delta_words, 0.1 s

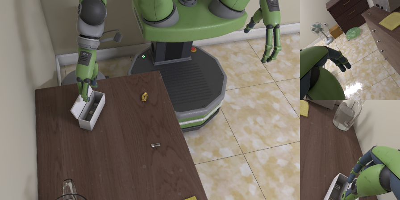R -152 746 618, 0 100 2, -27 2 -96, 24, tips 17 13 146, 16 72 144, 6 33 82. L 368 619 728, 0 100 0, -25 0 97, 118, tips 15 27 141, 23 -110 144, 6 -110 144. Camera 866, 4 78 62, 100 -5 0

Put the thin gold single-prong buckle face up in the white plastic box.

R right 6 up 40 away 20 tipaway 0 open 2t499497499i500500500m500501500 L tipaway 0
